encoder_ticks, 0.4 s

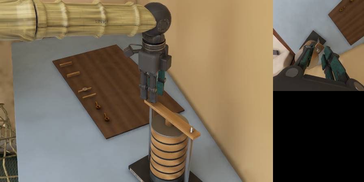R joints 133 47 41 91 -61 -76 -118, 792 -394 305, 0 1 -100, 56 83 1, 31. Torso joints 603. Base. Camera 693 -1276 942, 5 81 -58, 100 -6 0
3559,2585,2514,3081,1349,1180,706,31,603,0,0,2048

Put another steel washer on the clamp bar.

3582,2583,2537,3158,1347,1177,685,31,602,0,0,2048
